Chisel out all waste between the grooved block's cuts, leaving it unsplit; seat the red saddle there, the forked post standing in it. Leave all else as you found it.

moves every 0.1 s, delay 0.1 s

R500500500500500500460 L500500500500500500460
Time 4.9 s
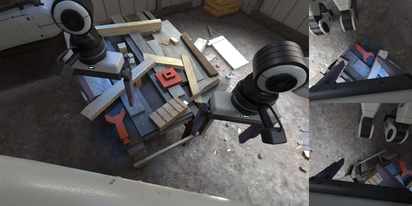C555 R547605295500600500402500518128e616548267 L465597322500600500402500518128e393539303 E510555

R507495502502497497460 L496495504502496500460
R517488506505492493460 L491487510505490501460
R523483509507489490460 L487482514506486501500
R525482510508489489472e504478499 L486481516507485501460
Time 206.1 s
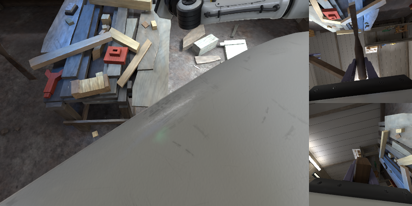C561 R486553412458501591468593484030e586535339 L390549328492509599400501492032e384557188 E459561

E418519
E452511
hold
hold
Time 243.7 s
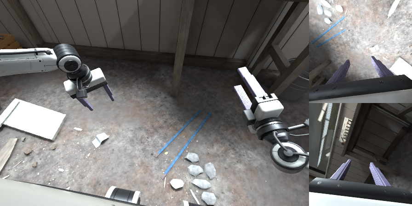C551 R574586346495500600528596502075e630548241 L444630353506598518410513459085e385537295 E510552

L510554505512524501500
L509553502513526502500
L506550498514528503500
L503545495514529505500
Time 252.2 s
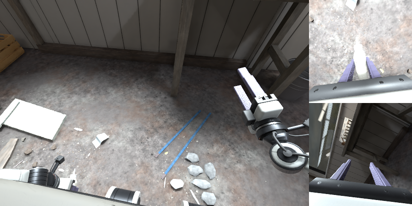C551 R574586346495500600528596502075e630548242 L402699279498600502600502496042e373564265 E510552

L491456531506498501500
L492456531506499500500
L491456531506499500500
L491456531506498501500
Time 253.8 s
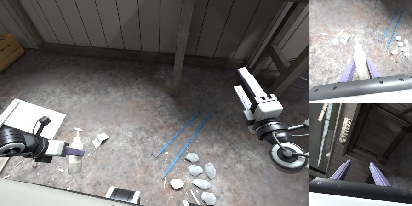C551 R574586346495500600528596502075e630548242 L419658310527594523596476486042e364540258 E510552

L538477517509505485500
L536475520510504486500
L534473522511503487500
L531470523512502487500
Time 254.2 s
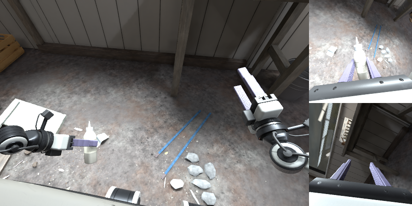C551 R574586346495500600528596502075e630548242 L434650316546584531589460477042e364540259 E510552

L527469524513501488500
L520470525513499490500
L517470524512499491500
L514469524513498492500
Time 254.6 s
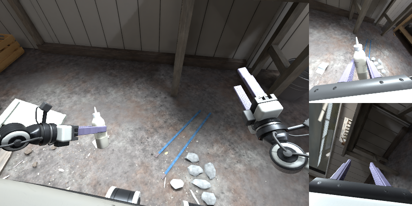C551 R574586346495500600528596502075e630548242 L446635328560565546580450466042e365541259 E510552

L511467526514497493500
L507466528514495494500
L502466530515493495500
L497466530515491497500
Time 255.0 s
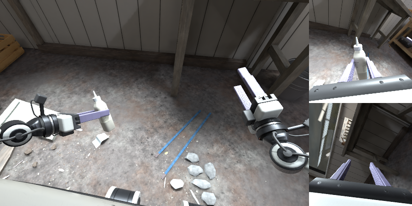C551 R574586346495500600528596502075e630548242 L450623338563550559577450461042e365541260 E510552

L492468529514490498500
L488469528514489499500
L484471527513488500500
L479475525511487502500
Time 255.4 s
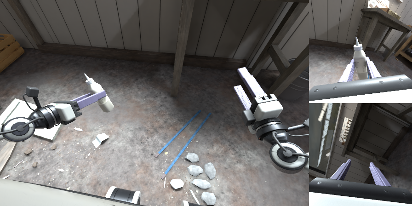C551 R574586346495500600528596502075e630548242 L447607352553531579582456463042e365541260 E510552

L476478523510486504500
L473481520509486505500
L471483517507486506500
L469486514505485507500
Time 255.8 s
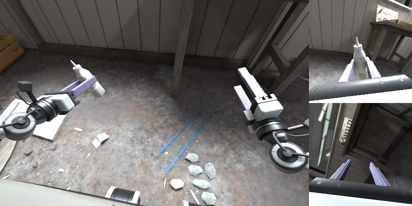C551 R574586346495500600528596502075e630548242 L437599361536523591590465473042e365541261 E510552

L468490511504484508500
L468493508502485508500
L468495506501486509500
L468497503499486509500
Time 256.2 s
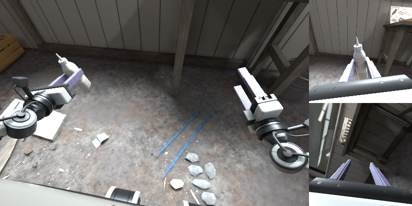C551 R574586346495500600528596502075e630548242 L422594367509520597598478495042e365541261 E510552

L468500500498486510500
L469502496496486510500
L470504494495486510500
L478503494495490508500
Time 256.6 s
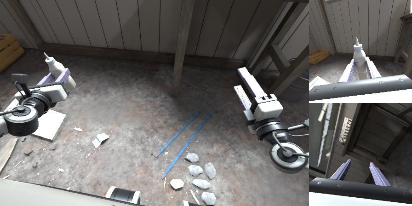C551 R574586346495500600528596502075e630548242 L408595366485524596598494517042e365542262 E510552

L490502497
L497500499
hold
hold
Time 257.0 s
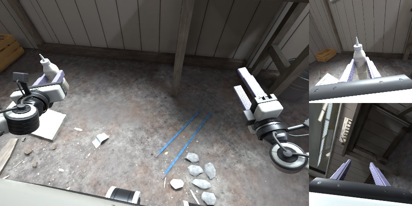C551 R574586346495500600528596502075e630548242 L403595365478527594597500523042e365542262 E510552

B497500501
B490500505
B479500511
B469499518
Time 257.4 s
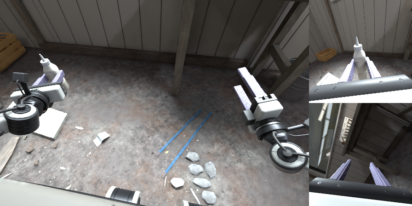C551 R574586346495500600528596502075e630548242 L403596365478527594597500523042e366542263 E510552

B459499523
L499499499 B451499527
R499499500 B444499531
B439498534
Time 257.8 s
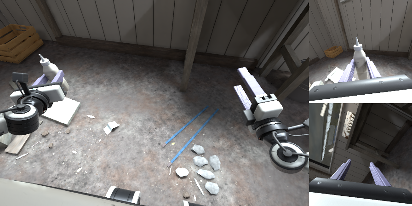C551 R574586346495500600528596502075e631548243 L403595365478527594597500523042e367542266 E510552

B435498536
B433498537
B433497537
L500499500500499500500 B435497537
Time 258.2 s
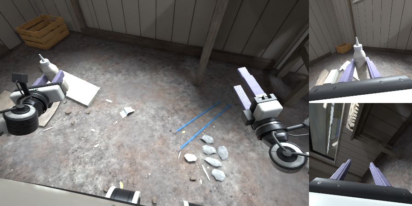C551 R574586347495500600528596502075e631548244 L403595365478526594597499523042e367542267 E510552

B439498535
B444499532
B450499528
B457499524
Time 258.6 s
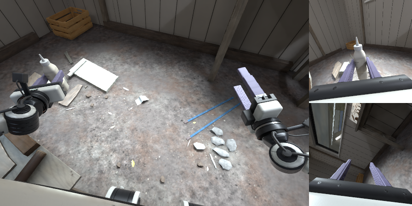C551 R574586347495500600528596502075e631548243 L403595365477527594597499524042e366542266 E510552

B466499519
R501501500 L501500501 B476499513
B487500507
B495500501
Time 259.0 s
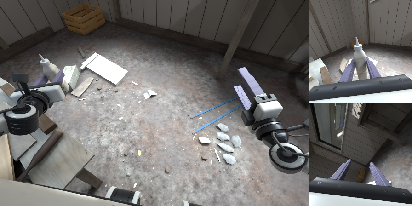C551 R574586347495500600528596502075e630548242 L403595365477527594597499524042e365542262 E510552

B492500495
B482500489
R500498499 B469501483
B459501477
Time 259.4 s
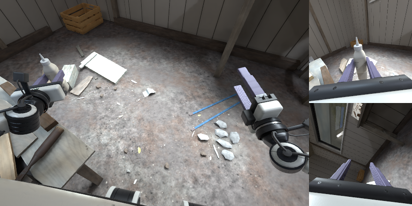C551 R574586347495500600528596502075e630548244 L403595365477527594597499524042e366542263 E510552

R501499499 L501499500 B451501472
B444502468
B439502465
L500499500501501500500 B435502463
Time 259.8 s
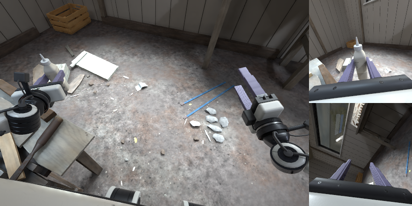C551 R574586346495500600528596502075e630548241 L404595365477527594597500524042e366542262 E510552

B434502462
B433503461
R500500500 B435503462
B438502464
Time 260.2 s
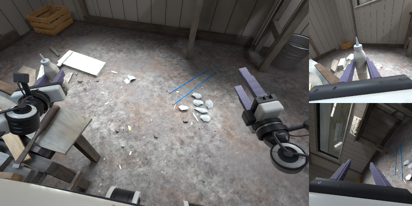C551 R574586346495500600528596502075e630548247 L404595365478526594597499523042e366542264 E510552

B444501467
B451501471
B458501476
B467501481
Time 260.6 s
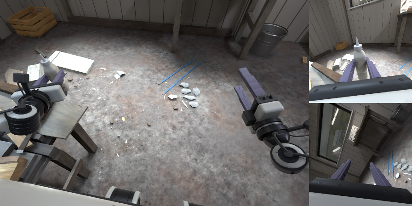C551 R574586346495500600528596502075e630548245 L404595365478526594597499523042e366542263 E510552

B477501487
R499501501 L499500499 B489500493
L499500499
hold
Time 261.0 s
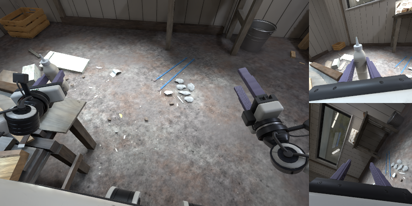C551 R574586346495500600528596502075e630548242 L403595365478526594597499523042e365542262 E510552

hold
hold
hold
L487515493500496500500
L473531487500491500500
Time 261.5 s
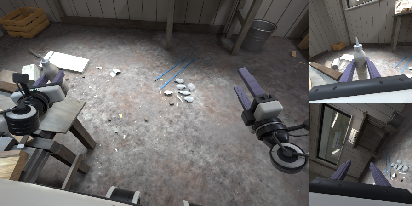C551 R574586346495500600528596502075e630548242 L403595365478526594597499523042e365542262 E510552

L470538485500490499500
L474536487499491499500
L483534491499494500500
L492531496
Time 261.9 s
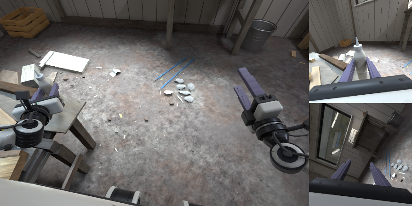C551 R574586346495500600528596502075e630548241 L393608360468526591594499534042e366547263 E510552

L497524499
L499515500
L501510500
L501508500
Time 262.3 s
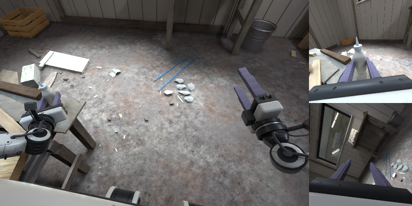C551 R574586346495500600528596502075e630548241 L390621359464527589593499537042e369553265 E510552

L501508499
hold
hold
L500504499
L500502499498500499526
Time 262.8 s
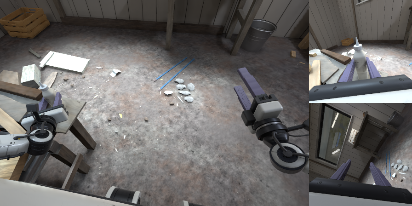C551 R574586347495500600527596502075e630548242 L389621359464525590593499538042e369554265 E510552

L500501499
L501501498499500499500
L501500499
hold
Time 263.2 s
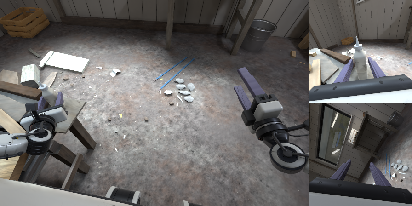C551 R574586346495500600528596502075e630548242 L390621358464527589593499538067e369553265 E510552

hold
hold
hold
L501500498
L505497488
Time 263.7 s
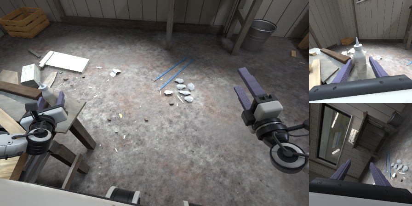C551 R574586346495500600528596502075e630548242 L390621358464527589593499538068e369553265 E510552

L509494477
L512493471
L514493471499499499500
L518494476497495496500
